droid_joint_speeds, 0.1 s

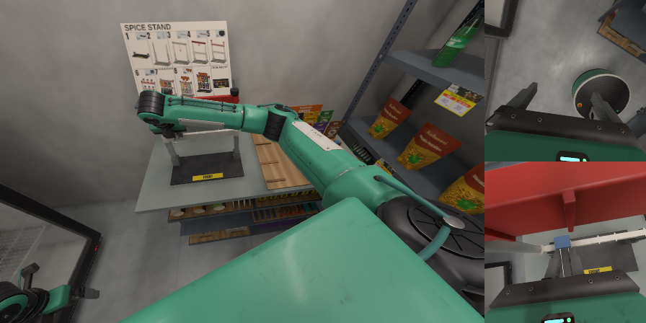R joints 78 13 -75 87 46 -98 82, 700 -17 1067, 48 -15 -86, -29 -96 1, 19. L joints 63 86 -103 124 63 -59 46, 343 439 823, 0 0 -100, 0 -100 0, 110. Torso joints 699. Base. Head -26 49. Camera 125 -31 1487, 59 -29 -75, -43 -90 0

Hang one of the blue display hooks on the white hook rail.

[-0.01, -0.02, 0.03, -0.06, 0.07, 0.00, -0.03, 1.00, 0.00, 0.00, 0.00, 0.00, 0.00, 0.00, 0.00, 0.00, 0.000, 0.000, 0.000, 0.00, 0.00, 0.00]
